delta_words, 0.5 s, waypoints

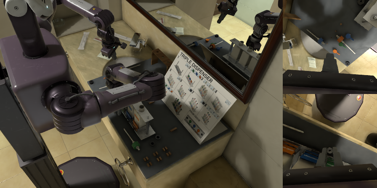R -119 1016 808, 0 100 0, -87 0 50, 16. L -143 850 1065, 10 95 29, -48 30 -82, 0. Base. Camera 1080, 1 73 68, 100 -1 0

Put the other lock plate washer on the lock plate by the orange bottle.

R right 19 up 129 near 14 ccw 7 close 16 L right 0 B500500500
